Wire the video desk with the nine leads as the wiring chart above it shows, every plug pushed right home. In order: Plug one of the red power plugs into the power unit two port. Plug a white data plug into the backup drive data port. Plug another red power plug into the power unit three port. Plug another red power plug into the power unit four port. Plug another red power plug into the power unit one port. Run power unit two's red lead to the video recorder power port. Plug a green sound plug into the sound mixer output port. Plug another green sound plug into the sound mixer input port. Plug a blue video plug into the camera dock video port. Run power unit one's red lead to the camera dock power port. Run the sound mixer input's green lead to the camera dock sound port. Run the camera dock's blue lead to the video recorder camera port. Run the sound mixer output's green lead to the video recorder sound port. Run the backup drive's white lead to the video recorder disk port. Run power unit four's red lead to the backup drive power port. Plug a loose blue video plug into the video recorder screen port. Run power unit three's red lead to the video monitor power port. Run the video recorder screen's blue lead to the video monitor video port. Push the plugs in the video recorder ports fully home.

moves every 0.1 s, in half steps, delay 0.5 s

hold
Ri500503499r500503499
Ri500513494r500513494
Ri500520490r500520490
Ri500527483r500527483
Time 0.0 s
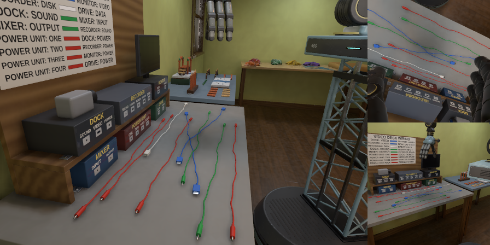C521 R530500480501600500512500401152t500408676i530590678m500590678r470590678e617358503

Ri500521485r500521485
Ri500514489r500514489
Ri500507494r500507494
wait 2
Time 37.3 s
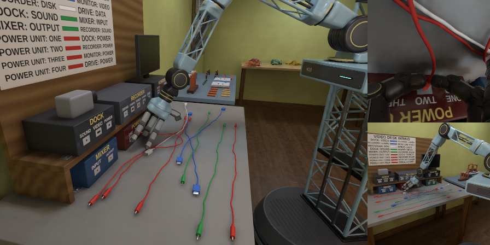C521 R462601474450585484504483402005t500484656i530605672m500512659r470598675e556444499

Ri500497501
Ri500496502
Ri500495502
hold
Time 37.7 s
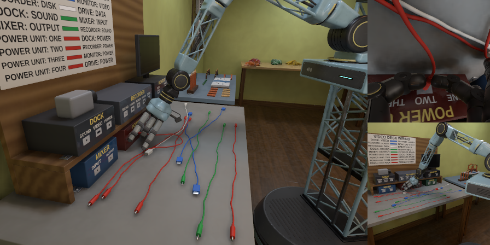C521 R461601474449585487499484401005t500484656i530603673m500512658r470595676e556444495

Rt500513493m500478487
R494498499t500504498i500502499m500491496
R498500499t500499500i500503499m500499500
Rm500499500
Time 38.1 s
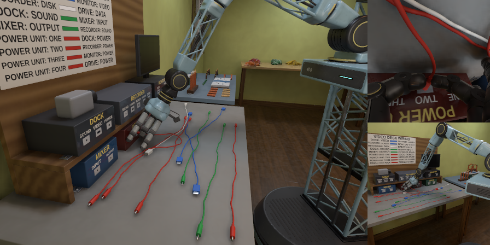C521 R460601474449585487498484401005t500484656i530599674m500512658r470595676e556444495

Rm500500499
Rt500499500
Rt500497500m500502500
Rt500496500m500503500
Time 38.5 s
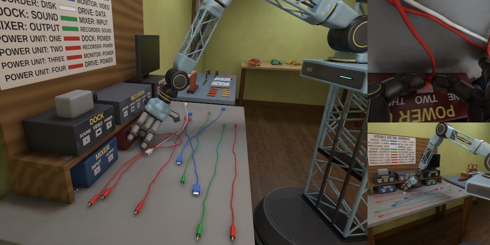C521 R460601474448585487498484401006t500483656i530596675m500513659r470595676e556444495

Rt500496500m500503500
Rt500498500
Rt500501500
R503498499m500499500
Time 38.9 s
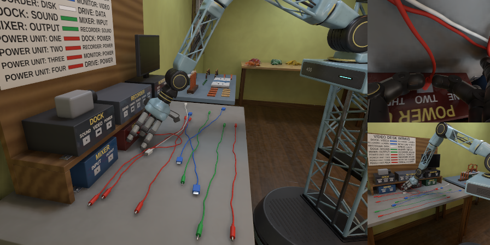C521 R460601474448585487499484401010t500481656i530598675m500515659r470595676e556444495

R508486498m500499500
R516472496t500499500i500503498m500501500r500504498
R528454491501492498500t500496501i500514491m500505501r500516491
R536444486501482498500i500516490r500519489
R534458480502474497500t500497502i500516490m500504501r500519488
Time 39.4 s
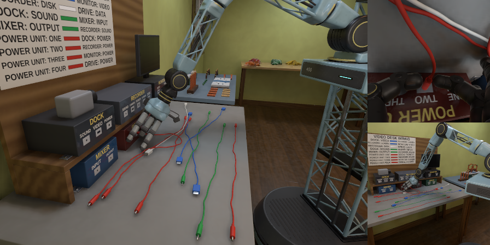C521 R460601474449585487499484401016t500478656i530598675m500518659r470595676e556444495

R528482472502468497500t500498501i500511492r500514489
R527506465502464497500i500510493r500510492
R534516460502462497500m500501500r500507495
R552524454503462495500i500505496r500504497
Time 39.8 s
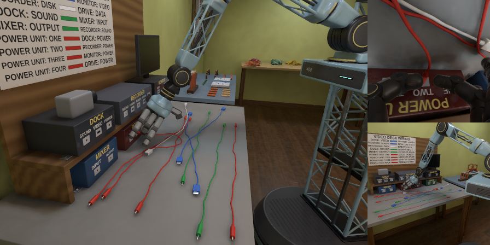C521 R463596473449585486501484401017t500478656i530603672m500518659r470600674e558439496

R565526450503464495500
R563520451502464497500
R547508458501464498500r500502498
R527500469502464497500e497530563
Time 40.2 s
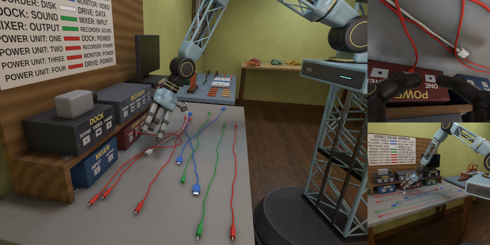C521 R471592466456586476525486404024t500475657i530621660m500522660r470622659e560436510

R504492477502464497500e496540571
R487484483504464498500e495552578
R475482491504464498500e494560575
R467484493504464498500e491568564
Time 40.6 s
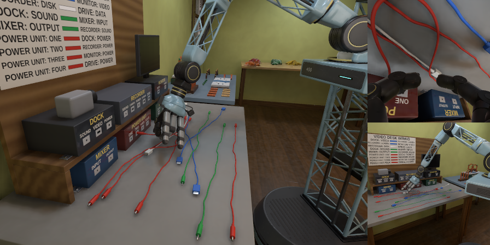C521 R483596456466588468549488414024t500475657i530625657m500523660r470622659e560439517

R463488493504464498500
R461498496503466499500
R463508497503468499500
R475528500503474499500
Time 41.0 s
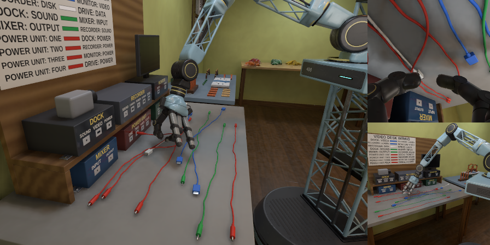C521 R484594451476590463570489429025t500475657i530625657m500523660r470623659e559448530

R487540499502484501500
R495530497
R498510499
R500500500500500500500
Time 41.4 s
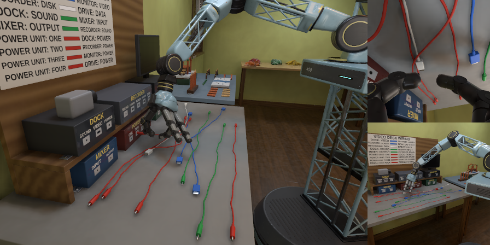C521 R477592449488591461586490450025t500475657i530625657m500523660r470623659e556464538

hold
hold
R495516488
R491530479
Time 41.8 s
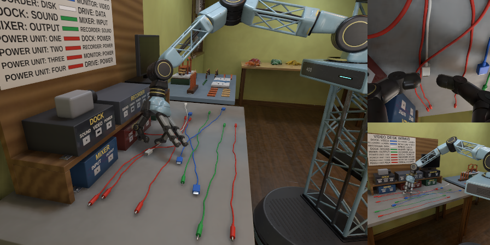C521 R474598449492592460591490459025t500475657i530625657m500523660r470623659e554471537

R502532480500498500500
R516518488
R528506488
R532502484
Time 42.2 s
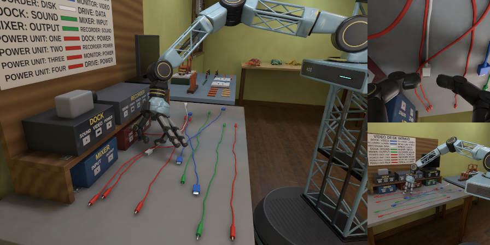C521 R474598449492592461591490459025t500475657i530625657m500523660r470623659e553472537

R535502483t500500501
R532498488
R519488504
R506480517
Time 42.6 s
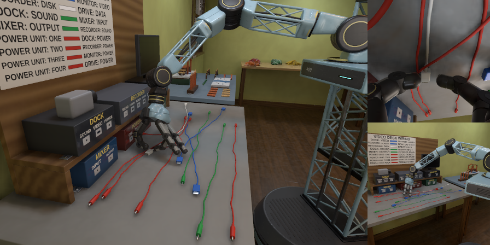C521 R475604446493592460591490460025t500475657i530625657m500523660r470623659e552474534

R499484518
hold
R500500500
hold
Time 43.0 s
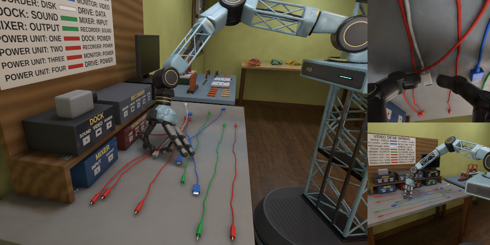C521 R482604443492592461591491460025t500475658i530625657m500523660r470623659e553469534

hold
hold
R499502511500490500500
R501502523500480500500
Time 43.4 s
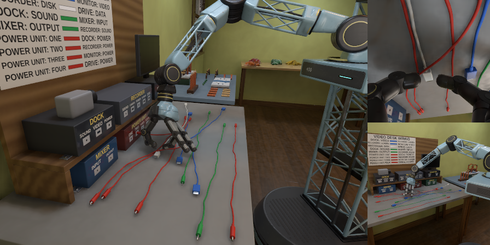C521 R482601445492591460591490460025t500475658i530625657m500523660r470623659e554468536

R502506533500474500500
R503508532500470500500
R501518522500478500500
R499526506500488500500
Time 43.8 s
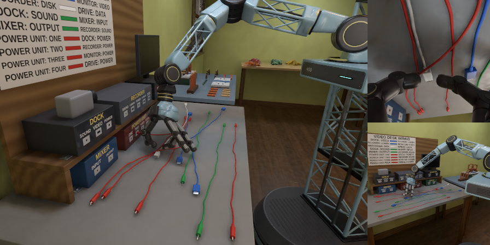C521 R482601445493592460591490461025t500475658i530625657m500523660r470623659e554469537

R496518484500494500500
R494506467
R493500459
R495500460
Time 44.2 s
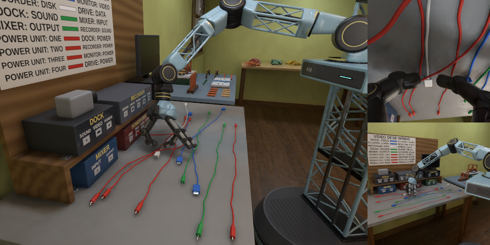C521 R482602452500592460597490479025t500475658i530625657m500523660r470623659e555477543

R497500477
hold
R500500500
Rt500499500
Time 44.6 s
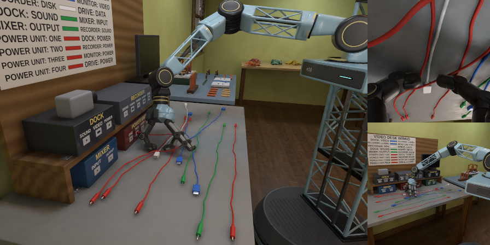C521 R482605449502591460598490483024t500475658i530625657m500523660r470623659e553480541

hold
Rm500501501
R500496500500502500500
R501482503499504497500i500499501
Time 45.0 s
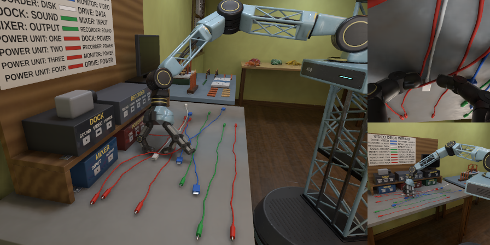C521 R481605444502592460598490483024t500475658i530625657m500523660r470623659e552480537

R500468500500504496500i500499500
R497464489500504496500
R493470473499504497500i500501499
R491480463499502497500m500500499
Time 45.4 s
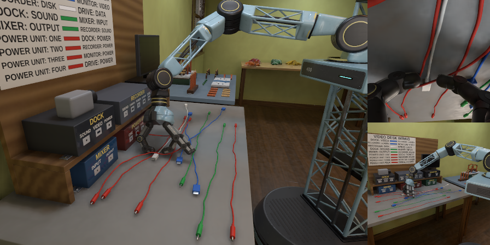C521 R481605444502592460598490483025t500475658i530625657m500523660r470623659e552480537

R493488464
R498494476
hold
R499500502
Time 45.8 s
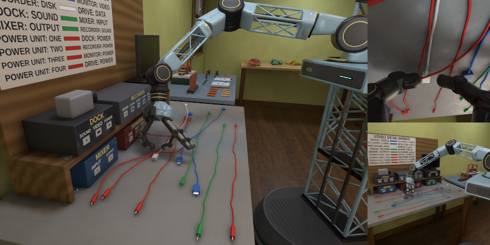C521 R480599442503591460597488480026t500475658i530624657m500523661r470623659e552476535

hold
hold
R497502485500490500500t500499500m500501500
R493504468501480503500t500498500m500502500
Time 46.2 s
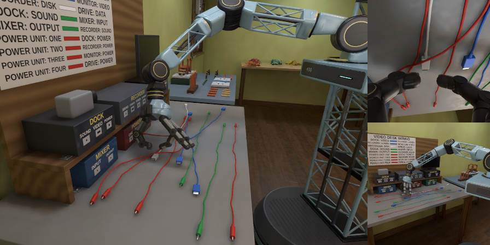C521 R479597436504591459597487479025t500475658i530625656m500523660r470623659e551476531

R489510455501472503500
R489510455501470503500
R495522469499478502500e487546467
R499530490500488500500e493538484
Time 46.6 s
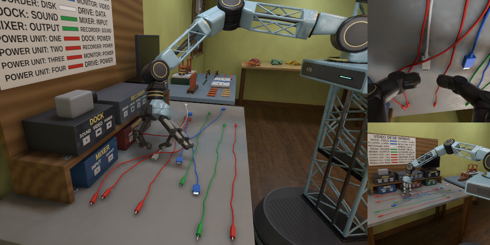C521 R479597436504591459597487480026t500474658i530625656m500523660r470623659e551477530

R504524516500498500500e502518513
R506510533501506503500
R512502544499508502500
R514498540500506500500
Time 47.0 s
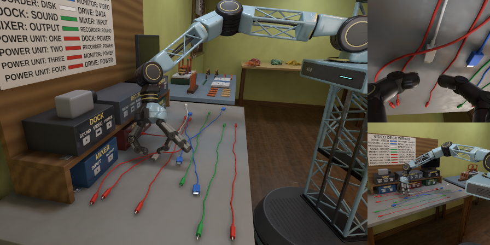C521 R477599427511591461599488500029t500473658i530625656m500525660r470623659e547486522

R521498524500506500500
R529498505500506500500
R528506500501508498500
R517510507501508498500
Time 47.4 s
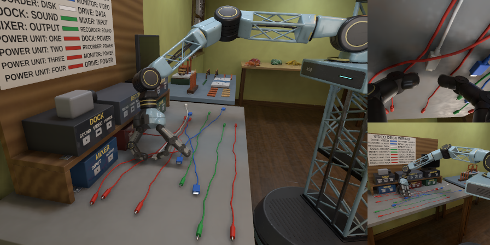C521 R478603430511592461599489501029t500473658i530625656m500525660r470623659e548487525

R509510521500508500500
R503506534500508500500
R504504541498506499500
R503502539498506499500
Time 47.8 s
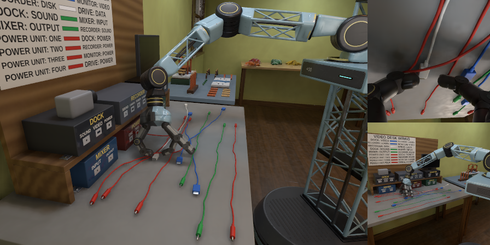C521 R483603435508591460599489496029t500473658i530625656m500525660r470623659e550482531

R502492513
R500482484
R498484476
hold
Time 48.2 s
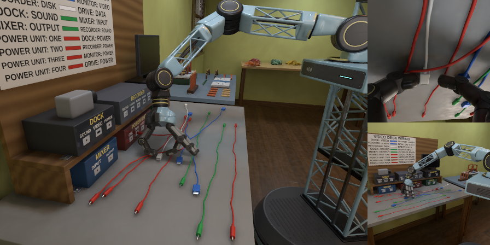C521 R485605439506592460599489490029t500473658i530625656m500525660r470623659e551480534

hold
hold
hold
hold
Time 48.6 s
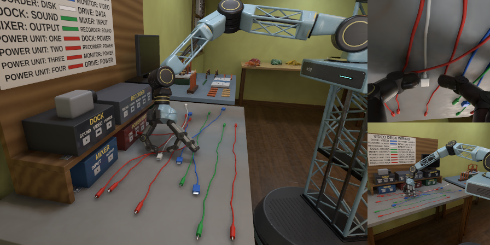C521 R485603442505591460599489488029t500473658i530625656m500525660r470623659e552479537

R496500486500490500500t500502500m500498500r500502498
R494500471502482501500i500499501m500498499
R492508466501480503500t500505498i500494505m500493497r500499501
R494514474499484502500t500501500i500500501m500499500r500503497
